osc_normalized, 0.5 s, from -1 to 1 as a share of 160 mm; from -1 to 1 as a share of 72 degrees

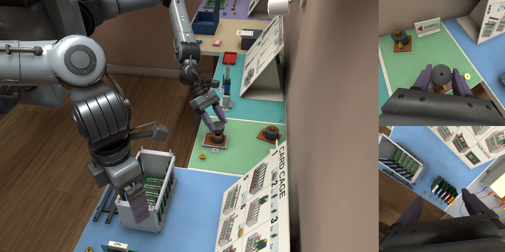R 415 -402 330, 4 0 -100, 76 -65 3, 94. L 523 122 89, 57 -42 -71, -59 -81 -1, 49. Base. Camera 625 -726 825, -18 73 -66, 98 21 -3

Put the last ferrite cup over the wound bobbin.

[0.000, 0.000, 0.000, 0.000, 0.000, 0.000, -1.00, 0.002, 0.000, -0.064, 0.000, 0.000, 0.000, 0.03, 0.000, 0.000, 0.000]
